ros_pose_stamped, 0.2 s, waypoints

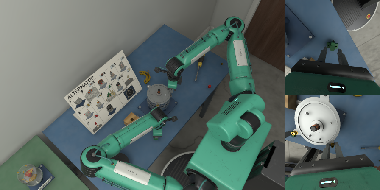R 431 -222 165, -1 0 -100, 42 -91 0, 18. L 378 10 59, 0 1 -100, -61 79 1, 36. Camera 146 429 1306, 30 -40 -87, -82 -58 -2
right_pose: {position: {x: 0.4311, y: -0.2220, z: 0.1655}, orientation: {x: -0.977, y: -0.213, z: 0.005, w: 0.000}}
right_gripper: {position: 0.0180}
left_pose: {position: {x: 0.3782, y: 0.0095, z: 0.0591}, orientation: {x: -0.321, y: 0.947, z: 0.006, w: 0.002}}
left_gripper: {position: 0.0360}

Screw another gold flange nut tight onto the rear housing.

right_pose: {position: {x: 0.4314, y: -0.2222, z: 0.1654}, orientation: {x: -0.975, y: -0.224, z: 0.005, w: 0.000}}
right_gripper: {position: 0.0175}
left_pose: {position: {x: 0.3782, y: 0.0092, z: 0.0592}, orientation: {x: -0.321, y: 0.947, z: 0.006, w: 0.002}}
